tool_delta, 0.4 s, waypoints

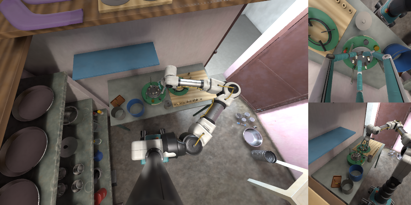R 71 855 457, -12 99 9, -95 -9 -31, 24, tips 0 -18 200, 16 9 200, -16 9 200. Base. Camera 1077, 0 93 36, 100 0 0

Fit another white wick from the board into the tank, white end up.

R566354498505508495499t500500500i500500500m500500500 B500500500
